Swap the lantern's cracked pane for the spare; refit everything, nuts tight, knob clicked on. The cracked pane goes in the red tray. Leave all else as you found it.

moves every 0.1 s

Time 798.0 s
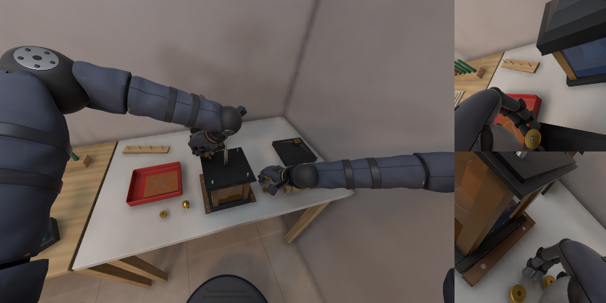C545 R537638337500600501455499589037t514521625i523572626m506573625r490541565l479539559e615552289 L478604350500600500582500443018t515470624i524437625m506437625r491460559l479460553e427524311 E500545

L500500500500554500500t500493498i500502499m500502499
L500500500500554500500t500491498m500503499r499499499l500499499e453498484
L500500500500555499500t500490497i499504499m500504498
L500500500500554499500t501485496i499506499m500507498r499499499e455506481
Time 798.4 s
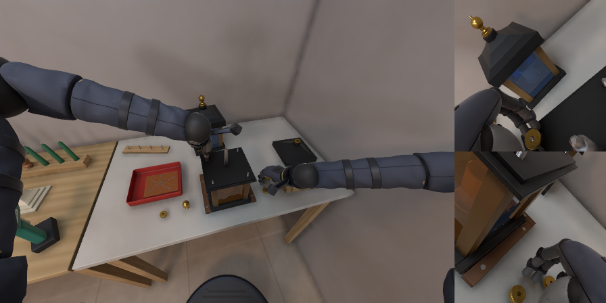C545 R537638337500600501455500589037t514521625i523572626m506573625r490541565l479539559e615552289 L478604350500600500506500400019t515470624i524436625m506436625r490458557l478459552e408523304 E500545

L500500500500549499500t502481494i499508498m500509497r500499499
L500500500500543500500t502481494i499509498e478499486
L501500500500539500500t501483495r500499499
L501500500500534500500t501486496i498507498m499507497
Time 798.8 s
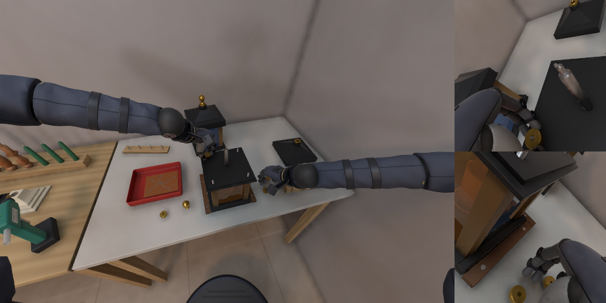C545 R538638337500600501455500589037t514521625i523572626m506573625r490541565l479539559e615552289 L478604350499600499443499418018t515469624i524437625m506437625r490458556l478458551e397523298 E500545

L501500501500531499500t501488497i499505499m500506498e487518499
L501499501501530499500t501491498i499503499m500504499e483535502
L501499500501532499500t500493498i500502499m500502499e484546504
L501500500500535500500t500494498i500501499m500501499r500500501l500500501e491552507
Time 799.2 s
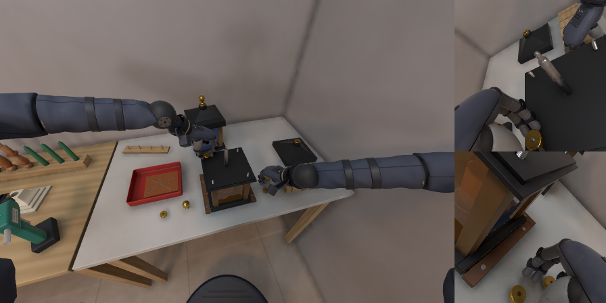C545 R538638337500600501455500589037t514521625i523572626m506573625r490541565l479539559e616553289 L478604350500600500413500451019t515471625i524437625m506437625r490457556l478458551e391536298 E500545

L501500500500537500500t500495499i500501500r500501502l500501502e499552509
L501500500500541500500t500494499r500501503e509546512
L500500500500548500500t500489497i499504499m500504499
L501500500500554500500t500485495i499506498m500506498r500499500
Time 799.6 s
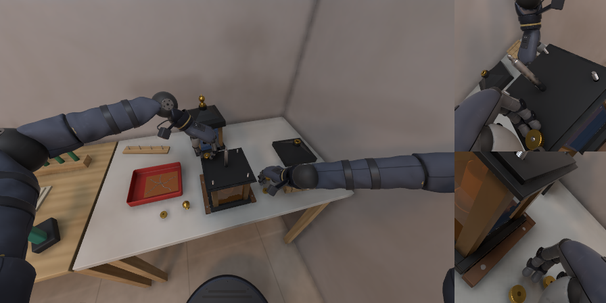C545 R538639337500600501455500589037t514521625i523572626m506573625r490541565l479539559e615553289 L478604350500600500400500499020t516471625i524436626m506436625r490458558l478459553e395555304 E500545

L501500500500556500500t500488496i499505498m500505498r500499498l501499499
L501500499500556501500t499489497l500499498e551502525
L501500499500556501500t499488497m500505498e553492522
L501500499501556501500t499484496i499508498m500507498r500500499
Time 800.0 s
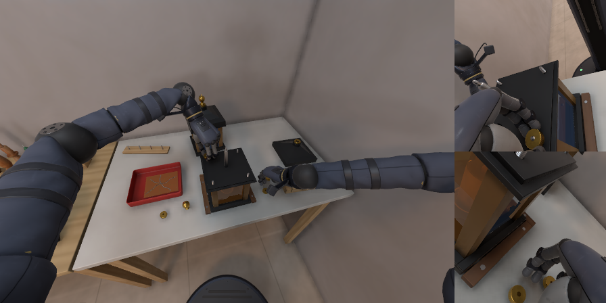C545 R537639337500600501455500589037t514521625i523572626m506573625r490541565l479539559e615553289 L478604350502600500437501578018t516470624i524436625m506437625r490457557l478458552e414556313 E500545

L501499499501556501500t500482495e552492514
L501499499500556502500m500508497e550484509
L501500499501556502500t499485495i499506498m500506497e543475505
L500499499501544502500t498490497i499505499m500504498r500499499e531475502
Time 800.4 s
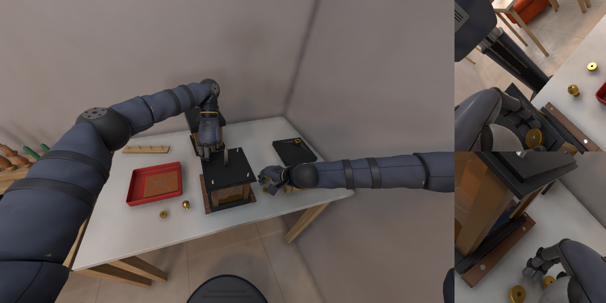C545 R538638337500600501455500589037t514521625i523572626m506573625r490541565l479539559e615552289 L478604350502600500513500599018t518470624i524436625m506438625r490458556l478458551e433550317 E500545

L499499499500523502500t496492498i499504499m500502499
Lt495494498i499503499m500501500
Lr500500501
Lt495494498r500501502l501500501
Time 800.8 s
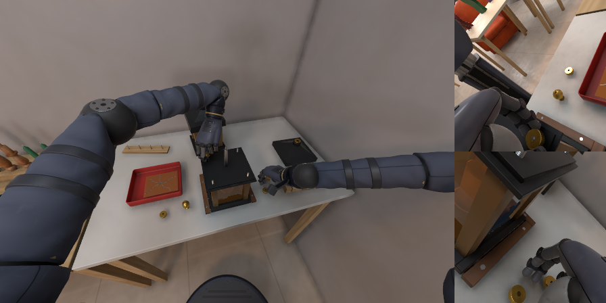C545 R538638337500600501455500589037t514521625i523572626m506573625r490541565l479539559e615552289 L478604350502600499533500595019t516471624i524436625m506437625r490457556l478458551e437546317 E500545

Lt497491498i499504499m500503499
Lt498492498
Lt499497500i500501500m500501500r500500499l500500499
Lt500501500i500499500m500499500r500499499l499500499
Lt500502500i500498500m500497500
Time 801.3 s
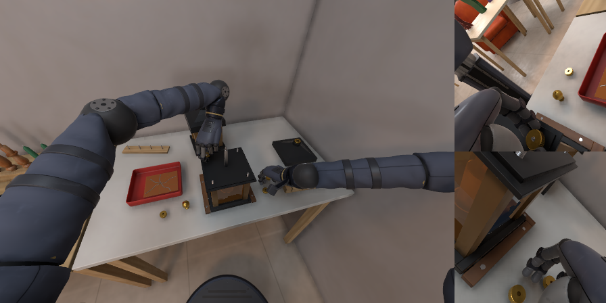C545 R537638337500600501455500589037t514521625i523572626m506573625r490541565l479539559e615552289 L478604350501600500533500595022t517472625i524435625m506436626r490457557l478458551e437546317 E500545

Lt500503500i500496500m500496500
Lt500503500m500496500
L500500500
Lt499502500m500498500r500501502l501502502
Li500499500r500503504l501501503
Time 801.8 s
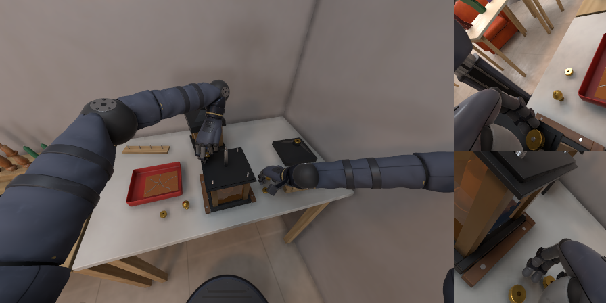C545 R537638337500600501455500589037t514521625i523572626m506573625r490541565l479539559e615552289 L478604350501600500533500595029t516475625i524432625m506432625r490457557l478459552e437546317 E500545

Lm500499500r500501503l501502505
L500500500500496500500r500503504l501501504
L500500500500478500500r500502503
L500500500500457500500r500502503l500500502e476504499
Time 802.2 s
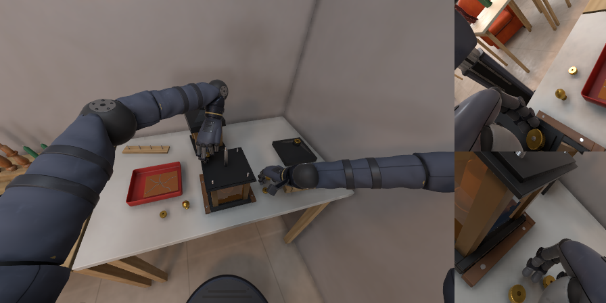C545 R537638337500600501455500589037t514521625i523572626m506573625r490541565l479539559e615552289 L478604350500600500520500598030t516476625i524431625m506431625r491461562l479461557e435547317 E500545

L499500500500447500500r500500502l500500502
L498500500500445500500e454501492
L499500499500444499500r500499501l500500502
L500499499500447499500r500499501e449495484
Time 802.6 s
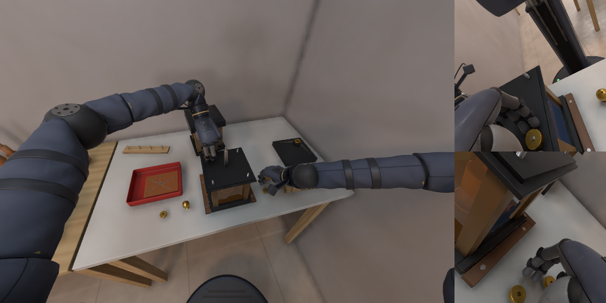C545 R537639337500600501455500589037t514521625i523572626m506573625r490541565l479539559e615553289 L478604350499600501445499583030t516476625i524431625m506431625r491461564l478461559e417548314 E500545

L500499499499467499500r500499501
L500499500499487499500r499500501
hold
Lt499494500i500504500m500504500r500500501
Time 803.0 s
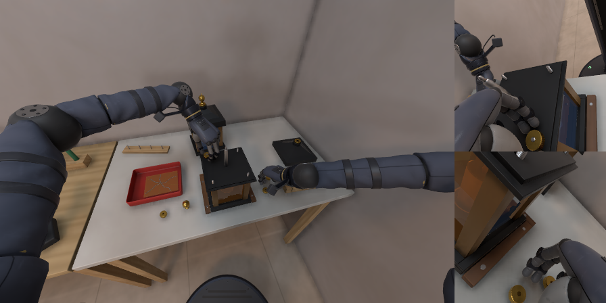C545 R537638337500600501455500589037t514521625i523572626m506573625r490541565l479539559e615552289 L478604350500600499422500563030t516476625i524431625m506431625r490460565l478461560e409547311 E500545

Li500505500m500505500l501500500
Lt500494500i500505500m500505500
Lt501494498i500501499m500502499
L500500499501504500500t502481494i499507498m500507497r500500498l500500498
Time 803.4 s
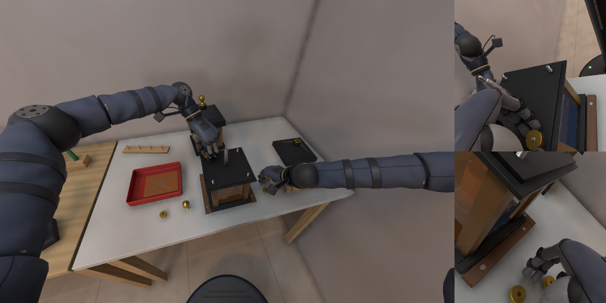C545 R538638337500600501455500589037t514521625i523572626m506573625r490541565l479539559e616552289 L478604350500600500422501563021t515472625i524436625m506436625r490460566l479461560e409547311 E500545

L501500499501523500500t502477492i499509497m500509496r500500497
L501500499500543500500t503470487i498513495m499513494l501500497e541503514
L501500499500554500500t503466484i497516494m499515493r500500497
L501499499500556501500t502465484i497517494m499515493r500500497l501499497e550499510
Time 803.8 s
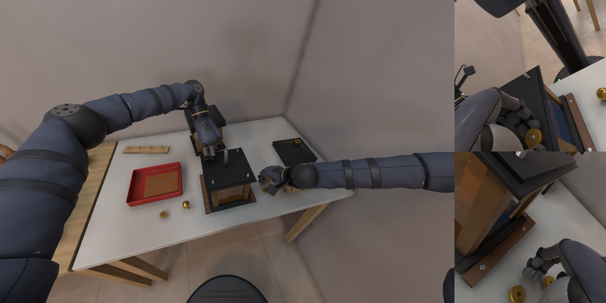C545 R537639337500600500455500589037t514521625i523572626m506573625r490541565l479539559e615553288 L478604350501600501464500593016t518468624i523436625m505438624r490460563l479461557e422548315 E500545

L501499498500556501500t501465483i498519493m500515493
L500499498500553501500t498473489i499515495m501511495l500500499e535495503
L499499498500534501500t497491497i499505499m501503499r500500501l500501501
L499499499500513501500t496501500i499499500m500498500
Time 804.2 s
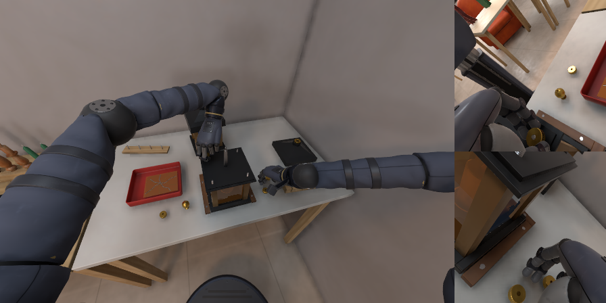C545 R537639337500600501455500589037t514521625i523572626m506573625r490541565l479539559e615552289 L478604350501600500531500595016t523468624i524436625m505440624r491460561l479461555e436547317 E500545

L498499499t496502500i499497500m500496500
L499499500500501500500t496503500i500496500m500496500
L500500500t498503500i500496500m500496500
Lt498502500i500499500m500497500
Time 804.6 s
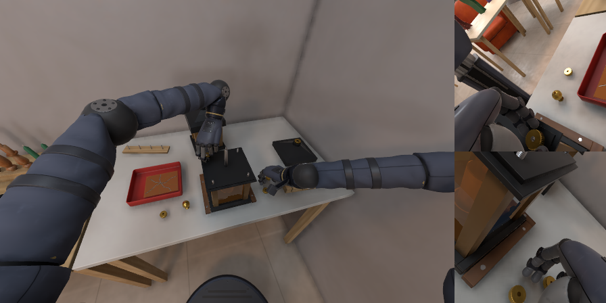C545 R538638337500600501455500589037t514521625i523572626m506573625r490541565l479539559e615552289 L478604350501600500533500594024t520472624i523431625m505435624r491460562l479461556e437547317 E500545

L500500499t499503500m500497500r500500501l500500501
Lt497503500i501500500m501497501r500500502l500500502
hold
Lt497502500i500498500m501498501r500500502l500500502
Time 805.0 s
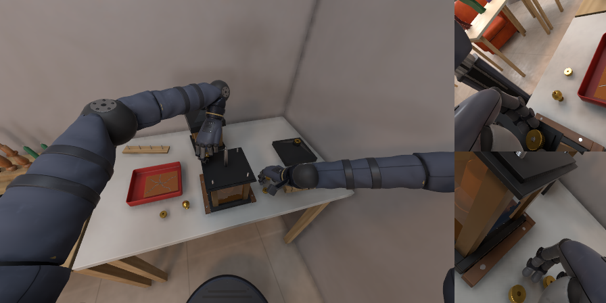C545 R538638337500600501455500589037t514521625i523572626m506573625r490541565l479539559e615552289 L478604350500600500533500594030t517476624i524431625m506431625r491460564l479461558e437547317 E500545

hold
Lr499500502
R500502500 L500497500l500500501
R500512501 L500485500e502485498
R500521502t501507500i500495500m500496500 L499474499500498500500t500503500i501498500m500497500e502474497
